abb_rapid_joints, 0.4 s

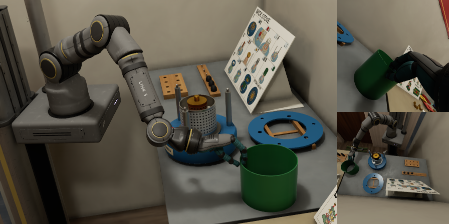R joints 24 56 -22 87 -52 -54 45, 602 -278 104, 56 1 -83, 83 0 56, 5, tips 12 31 105, 20 50 105, 5 48 105. Torso joints 566. Base. Camera 613 -1189 734, -17 87 -46, 99 14 -10
MoveAbsJ [23.7,55.9,-21.7,86.7,-52.0,-54.1,44.8], vmax, fine, tool0;
g_MoveTo 5.3;
Set_thumb [12.5,30.9,104.6];
Set_index [19.9,50.1,105.1];
Set_middle [5.3,47.6,105.4];
Set_torso [566.5];
Set_base [0.0,0.0,0.0];

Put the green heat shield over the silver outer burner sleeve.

MoveAbsJ [23.7,55.8,-21.7,86.8,-52.0,-54.0,44.8], vmax, fine, tool0;
g_MoveTo 0.0;
Set_thumb [13.5,41.3,102.2];
Set_index [19.7,45.1,104.0];
Set_middle [5.1,40.8,103.8];
